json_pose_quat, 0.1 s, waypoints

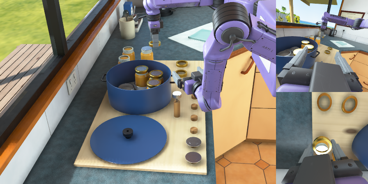R 550 -457 140, -1 1 -100, -17 99 1, 61. L 408 -22 186, 32 -95 0, -95 -32 0, 94. Base. Camera 481 1163 817, 9 -85 -51, -100 -7 -6
{"right": {"position": [0.550, -0.457, 0.140], "rotation": [0.003, 0.085, -0.996, -0.004], "gripper": 0.061}, "left": {"position": [0.408, -0.022, 0.186], "rotation": [0.414, 0.575, -0.413, 0.573], "gripper": 0.094}, "base": [0.000, 0.000, 0.000]}

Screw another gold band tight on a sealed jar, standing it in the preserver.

{"right": {"position": [0.594, -0.460, 0.137], "rotation": [-0.002, 0.129, -0.992, -0.001], "gripper": 0.050}, "left": {"position": [0.409, -0.022, 0.186], "rotation": [0.415, 0.575, -0.412, 0.573]}}
